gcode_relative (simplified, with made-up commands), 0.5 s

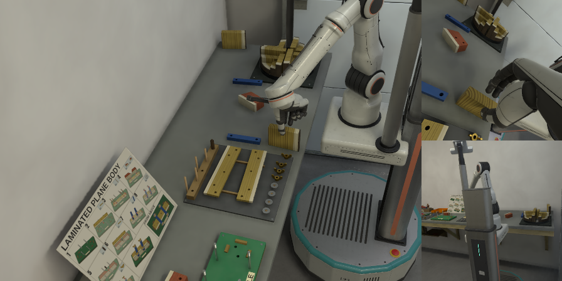R 323 208 970, 0 -1 -100, -8 -100 1, 37, tips 22 37 177, 33 96 177, 9 96 178, -14 57 94, -31 55 84. Base. Camera 46 1541 2164, 30 -67 -68, -94 -33 -9

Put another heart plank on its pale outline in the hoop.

G91 G1 X0.1 Y-0.2 Z-5.2 A0.0 B0.0 C0.0 S34.5
M100 (thumb) 0.1 3.5 -0.5
M100 (index) 0.0 -2.0 0.0
M100 (middle) 0.0 -2.2 0.7
